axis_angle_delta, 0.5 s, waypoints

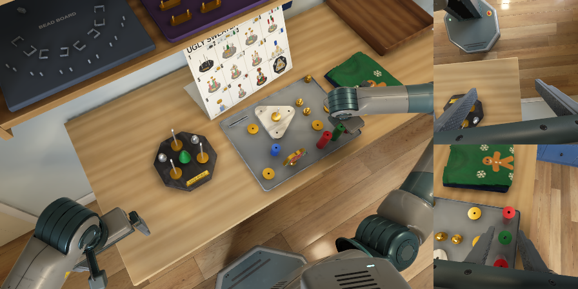R 403 -492 111, -1 -46 -89, -100 2 0, 50. L 405 297 312, 0 0 -100, 0 100 0, 128. Base. Camera 204 151 1054, 36 -22 -91, -55 -84 -1

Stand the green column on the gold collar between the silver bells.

right position: -0.2 -0.2 -4.6; gripper: 4.2
base: 0.0 0.0 0.0
